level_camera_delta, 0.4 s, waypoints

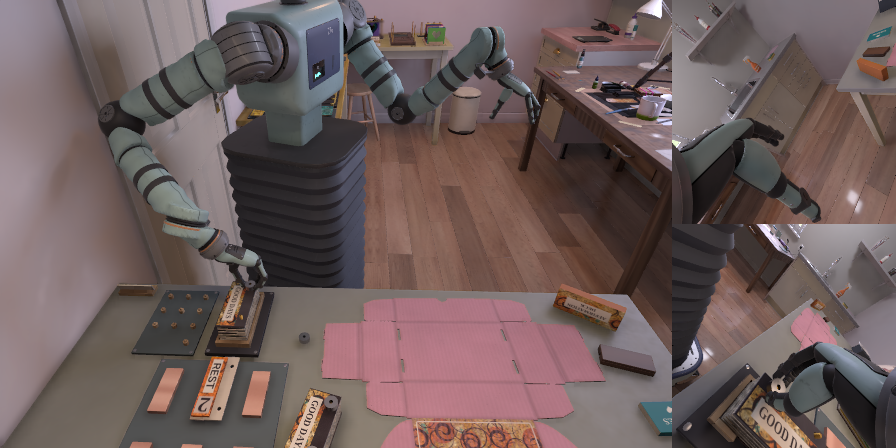R -206 620 681, 0 100 0, 100 0 -1, 15, tips 14 25 104, 20 53 105, 5 53 105. L 457 403 1067, 0 100 0, -92 0 40, 81, tips 13 10 103, 18 -89 104, 3 -90 105. Base. Camera 1519, -1 57 82, 100 3 0

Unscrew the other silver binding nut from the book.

R501500499500407499485t499517494i499492498m500491497 L500500499
